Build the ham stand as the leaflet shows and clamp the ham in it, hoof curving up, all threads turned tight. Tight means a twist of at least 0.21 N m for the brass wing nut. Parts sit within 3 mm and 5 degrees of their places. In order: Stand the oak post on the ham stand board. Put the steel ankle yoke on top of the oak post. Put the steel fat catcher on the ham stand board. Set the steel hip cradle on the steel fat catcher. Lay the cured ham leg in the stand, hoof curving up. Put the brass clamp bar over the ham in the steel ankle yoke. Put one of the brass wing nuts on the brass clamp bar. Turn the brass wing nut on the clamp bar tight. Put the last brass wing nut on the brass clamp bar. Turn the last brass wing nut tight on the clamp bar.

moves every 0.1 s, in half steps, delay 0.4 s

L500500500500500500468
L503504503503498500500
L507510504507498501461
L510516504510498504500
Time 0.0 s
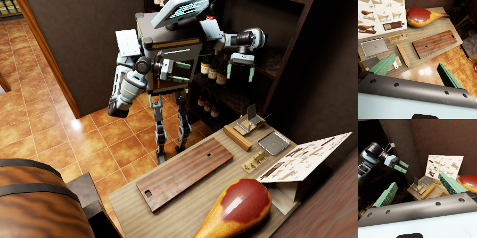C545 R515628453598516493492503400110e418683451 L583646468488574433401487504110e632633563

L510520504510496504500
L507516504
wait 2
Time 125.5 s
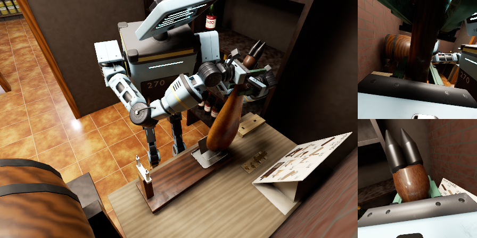C545 R582601421595505530530499405049e466641396 L558620410416485448447501585046e586688485

R468498490
R442498481
R420496475
R408496475
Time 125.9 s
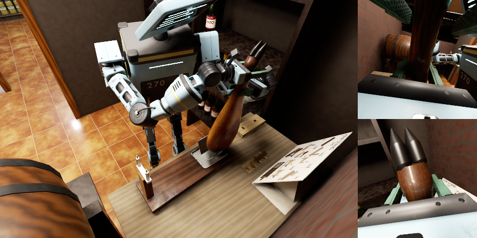C545 R580601420595505530530498405070e466641395 L559620410416485448447500585046e586688485

R404500482500500500500
R401508493
R398514507500500500500
R397522517 L492500497499498496500
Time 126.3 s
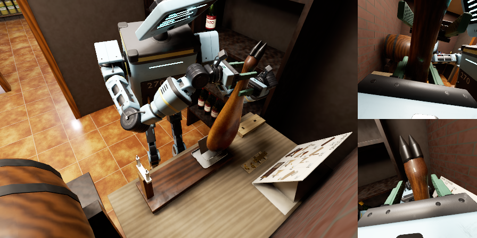C545 R565601416596505529529498404070e453645389 L559620410416485448447500585046e586688485

R397526517 L470504484502498490500
R397530512500502503500 L447508471506498483500
R394534495500506508500 L427514460509498477500
R393538476500510511500 L418516454510498473500
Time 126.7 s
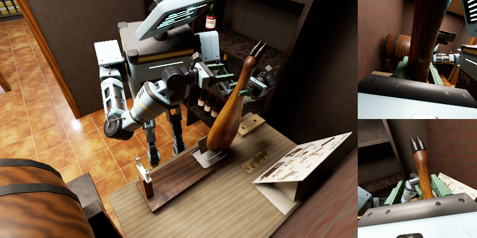C545 R543603416596505529529498404070e436652385 L558620410416485448447501585046e586688485

R397544458500512514500e374502511 L420518452510498473500e505472451
R403546444500514517500 L424518454510498476500e498472443
R404546437500516520500 L428518453510498476500e495468441
R406550435501518521500 L431522453513500476500e492464438
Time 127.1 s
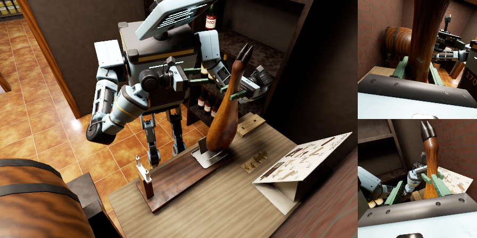C545 R521611416597509524524500403070e413657386 L545623402415503447447501585046e590682479

R406550433501518521500 L431526453513502476500
R407550431501518521500 L433530454513502476500
R407548431498518521500 L437534453513502476500
R407548434498518521500 L440536453514500478500
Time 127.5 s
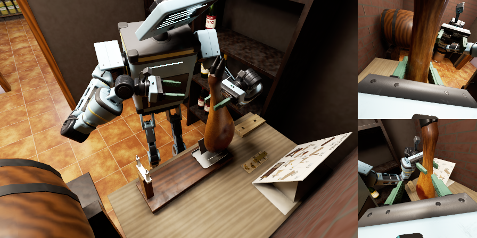C545 R500621403597523512512503401070e386656392 L528628392418523447446502584046e589676466

R406550433501518521500 L441538454513500476500
R406550433501518521500 L441542457513500476500
R406550433500518520500 L444544457513500476500
R407548434500518520500 L445546458513500476500e450472451
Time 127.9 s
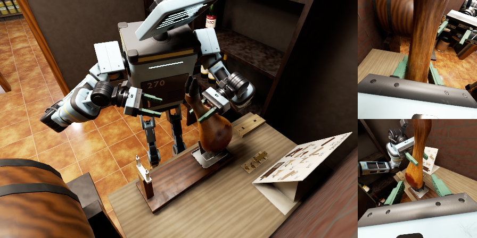C545 R479631388593538499498503400070e364650405 L513637382424544452447500585046e583669454

R409546435500518520500 L445548461513502476500
R416542443501516518500e464422543 L445550464514502475500
R434534458500512514500 L447552465514502475500
R455522471498510510500 L451550470513500476500
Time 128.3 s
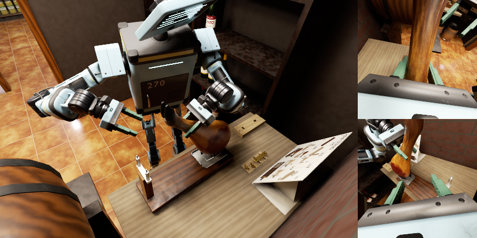C545 R459642373585551488484502401070e350639418 L501649372433562459447500585046e574664443

R476514487 L458540477512500480500
L469524483506500486500
R499500501 L480502491501500493500
hold
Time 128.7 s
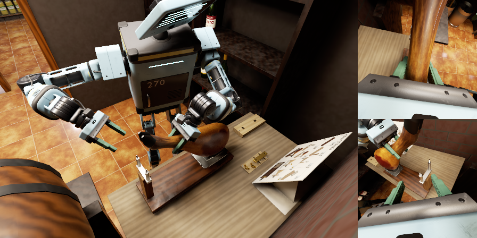C545 R445649363577560480475500403070e344626425 L490664365446578468447498585046e563658435

L492480500499502501500
hold
L492480500
hold
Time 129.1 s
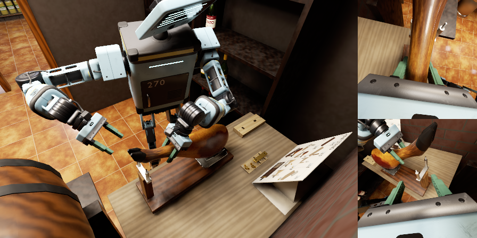C545 R444649363577560479474500403070e344625425 L487669363452583471446499584046e558656433

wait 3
R494502503
hold
hold
R497500503
hold
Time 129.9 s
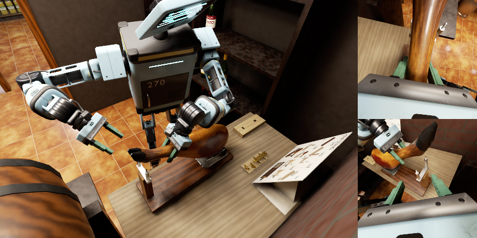C545 R443650363577560479474500403070e344624426 L487669363452583471446499584046e558656433

hold
R504496501507510496500 L494476506
R513492502514518492500 L496474510497502506500
R518488504516524490500 L498472513497502506500
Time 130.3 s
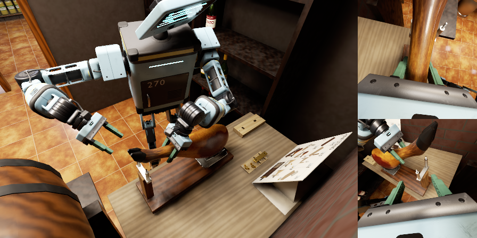C545 R443650363577560479474500403070e343623426 L487669363452583471446499584046e558656433

R520488503517528489500 L500474514497502506500
R520486503519528487500 L501476516497500506500e510510502
R521488504520528489500 L504478516497500506500
R521488504520528489500e513540482 L505482517
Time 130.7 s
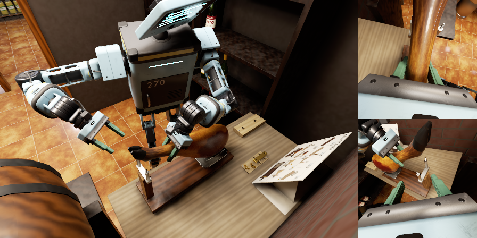C545 R446648363577559475463509408070e344624426 L487668364451582470447499585046e560657434

R521482504519528487500e513540482 L508480517497498503500
R523486506520528489500e517538478 L508486514
R523490506520528489503e520536475 L506492509501498501500
R521484504519528487500
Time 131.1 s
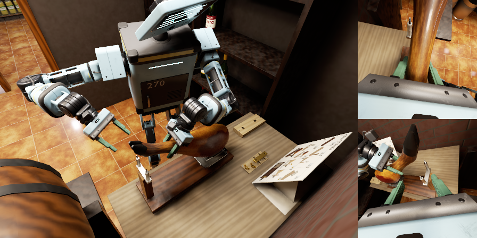C545 R450646364576556467446525420070e345630423 L487665366448579469448499586046e561659435

R523490506520528489500
R523484506519530487500
R523486506519530487500
R521486504520528489500
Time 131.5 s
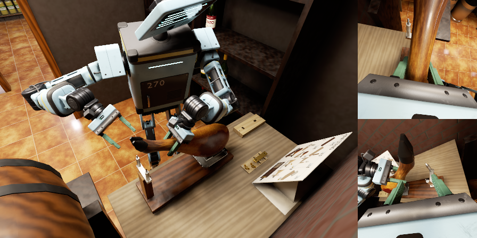C545 R455643364573556459434541437073e349638418 L488664367447578468448500586046e562659435

R523486506520528489500
R523488506519528487500
R520488506519528487500
R520488506520528489500
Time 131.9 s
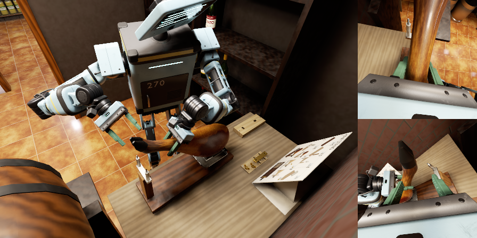C545 R460641365568556452426554460073e357644410 L488664367447578468448500586046e562659435

R523488506520528489500
R523488506520528489500
R521488507520526489500
R517490506516524490500
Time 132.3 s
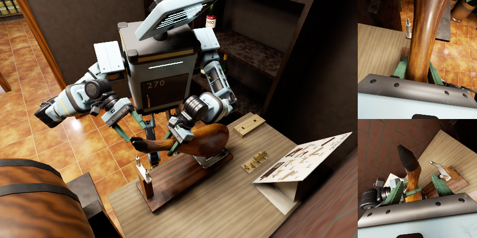C545 R464638366562557446426565484073e366648402 L488664367447578468448500586046e562659435

R514492506511518492500
R508494506507510496500
hold
hold
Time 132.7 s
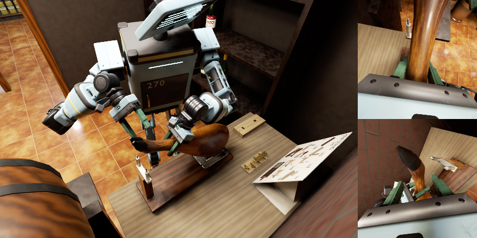C545 R469636367555561442431572510073e377649394 L488664367447578468448500586046e562659435

hold
hold
hold
hold
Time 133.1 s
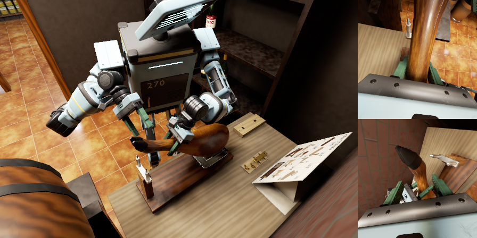C545 R470635367554561442432572514073e380649393 L488664367447578468448500586046e562659435

hold
hold
R503498503
hold
R503496503
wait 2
R510514490
R520528475
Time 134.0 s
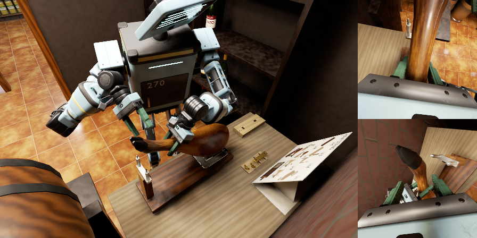C545 R470635367554561442432572514073e380649392 L488664367447578468448500586046e562659435

R526536466
R527536465
R526534469501500499500
R524530473
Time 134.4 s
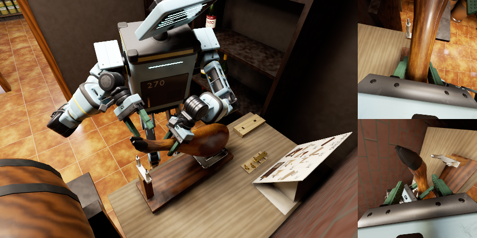C545 R472638364554561442432572514073e381651393 L488664367447578468448500586046e562659435

R521526476500500500500
R520522480
R517518483
R516516485
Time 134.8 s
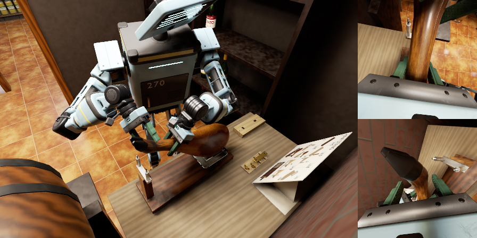C545 R477646357554562443433572514073e385656393 L488664367447578468448500586046e562659435

R510510493
hold
R501498501
R501498501500500500460
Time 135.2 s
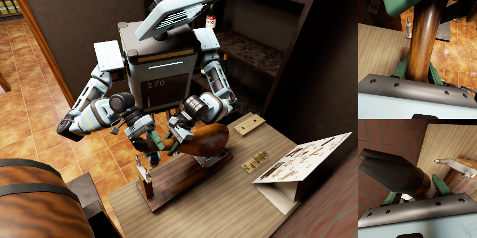C545 R481650352554562443432572514073e388658393 L488664367447578468448500586046e562659435

R500498503500500500460
R500498503500500500460
R500498503500500500460
R501496501500500500490
R501496501500500500490
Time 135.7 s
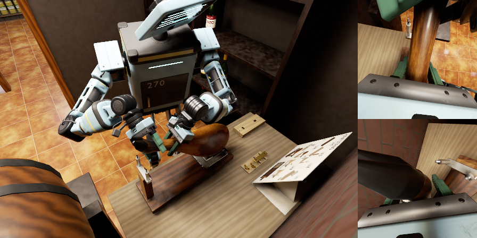C545 R482651352554562443432572514063e388659393 L488664367447578468448500586046e562659435

R501498501500500500490
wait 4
R520494483499492501500 L516494490501490501500
R533490468499484501500 L524492476501482501500
R519490482499492501500 L513492487501490501500
R489492511497506500500 L491494514501504501500
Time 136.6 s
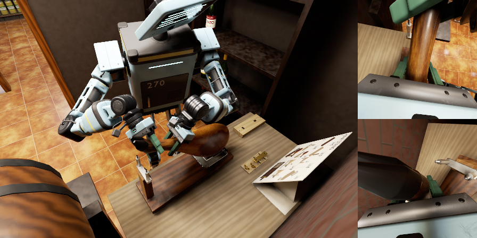C545 R482651352554562443432572514049e388659393 L488664367447578468448500585046e563659435

R460494542497518500500 L470494541501518501500
R446494556500524500500 L460494553501524501500
R459492541500518500500e474494508 L470494538501518501500
R482492510500506500500e486490500 L486496511503504500500
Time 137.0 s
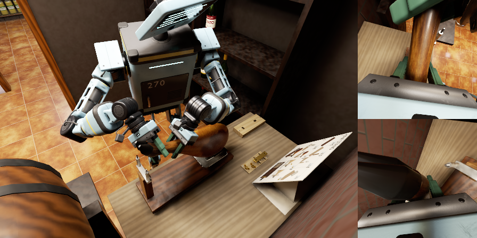C545 R486650348557562446431572509049e390658391 L491663363448578464442500582046e563659435

R513494470500490500500 L509496477503488500500
R535494441500478500500 L523496452503478503500
R536492440500478500500 L525494451501478501500
R522492459499484499500 L514494466501484501500
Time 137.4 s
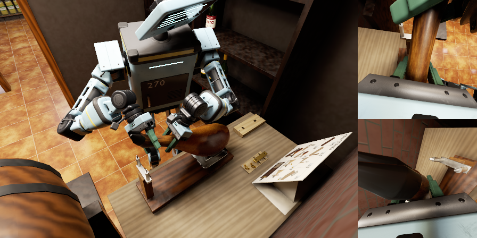C545 R478650357549561438433572518049e386658393 L485663371444577470454501589046e562660435

R484490504499502499500 L487494507500502500500
R449490545499520499500 L463494545500520500500
R433490566497530500500 L451494562500528500500e486512503
R439492557500526500500 L456496555503526500500
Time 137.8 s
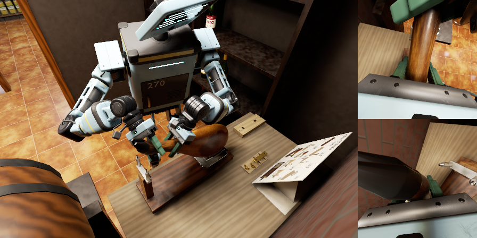C545 R485650347557562446431571509049e390657391 L490663362448578464442500582046e562658434

R483496508501506501500 L489498511504506501500
R526496455501484501500 L520498466504484501500
R542496437501476501500 L532498449503476503500
R534496449500482500500 L524498459503482503500
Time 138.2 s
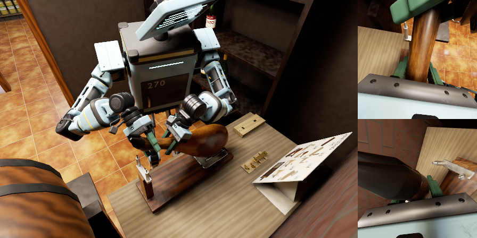C545 R475650357549561438433572518049e383658395 L483663371444578470454501589046e560660435

R506492486499496499500 L506496492501496501500
R483492517499508499500e484494504 L488496520500508500500
R481492521 L488496523
hold
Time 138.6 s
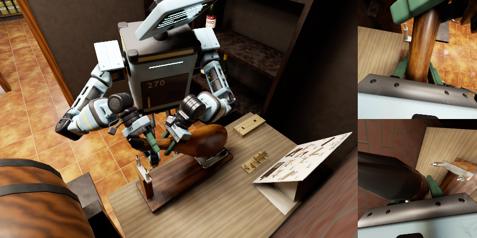C545 R481650348555563444431571512049e387657392 L487663363447577465445499583046e560658434

R497494500
hold
L500496506
hold
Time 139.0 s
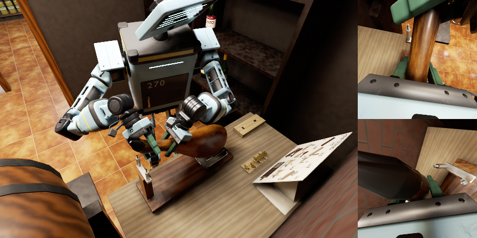C545 R478650351553562442431571514049e385657393 L485663365446577467448500585046e560658434

hold
R499496499499500499526
hold
hold
hold
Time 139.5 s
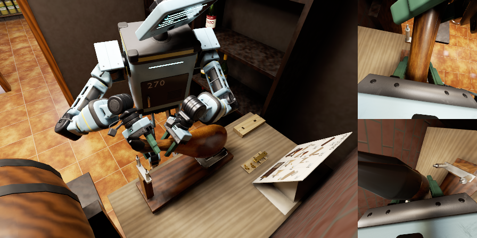C545 R478650351553562442431571514049e385657393 L485663365446577467448500585046e560658434

R500500506
R487484518
R471468534
R461454546
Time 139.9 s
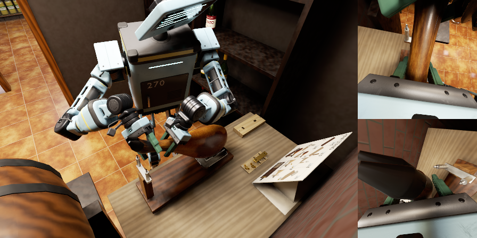C545 R478649350553562441432572514075e385657393 L484664365446577468448500586046e560658434

R457450550499498501500
R456456543496490504500
R459470535490482507500
R469488519484478510500
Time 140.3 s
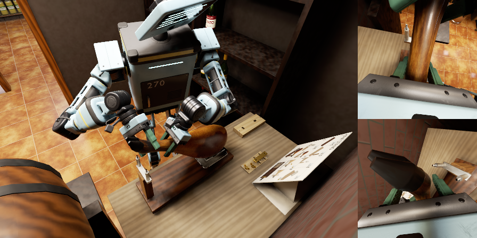C545 R474645355553562442432572514075e381654394 L484664365445577467448500586046e560659434

R479500507480474511500
R484508501480472511500
R484508501480470511500 L506492503
R482508501480472511500e452480539
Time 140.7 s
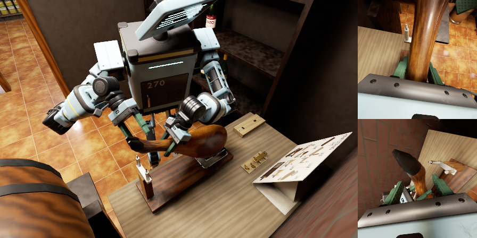C545 R465637363556560443429570504075e371648399 L484664365445577467448500586046e560659434

R482510501480472511500e454476539
R484510501481472513500e457476536
R484508501481472513500e461474535
R482508501480472511500e467472535
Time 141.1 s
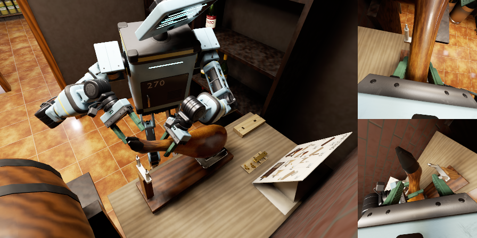C545 R461639363563557447425562478075e360646407 L484664365445577468448500586046e560659434

R482510501480472511500
R483510503480472511500
R483510503480472511500
R482510501481472513500
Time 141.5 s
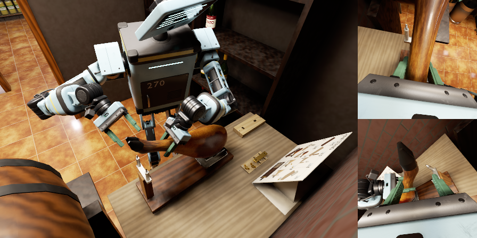C545 R457641363568556453427551454075e352640414 L484663365445577467448500586046e560659434

R483510503481470513500
R483510503480470511500
R480512503480472511500
R480512503480472511500
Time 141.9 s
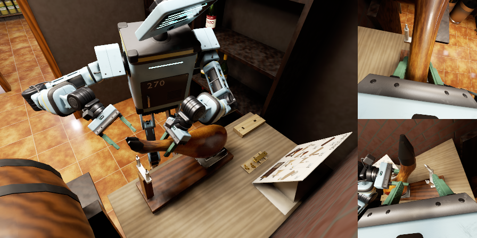C545 R453644363573555460436537433075e347634420 L484664365445577467448500586046e560659434

R483510503480472511500
R483510503480472511500
R480512503481472513500
R483510503483474511500
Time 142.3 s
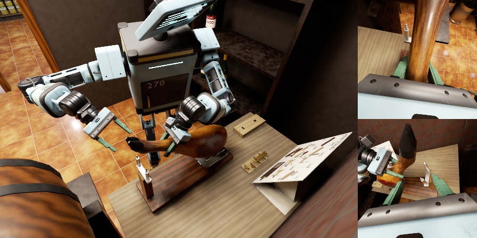C545 R449646363576557469450521416075e344627425 L484664365445577467448500586046e560659434

R487508501486480508500
R494504503493490504500
hold
hold
